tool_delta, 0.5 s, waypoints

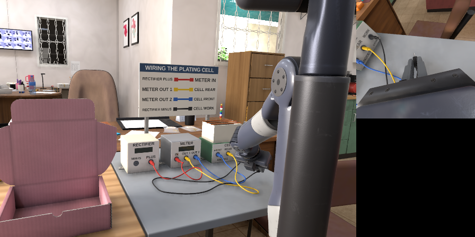R 316 343 920, 47 64 61, 79 0 -61, 12. Base. Camera 396, 1 18 98, 100 -3 0

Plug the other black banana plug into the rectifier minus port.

R437496398518499485489 B500500500
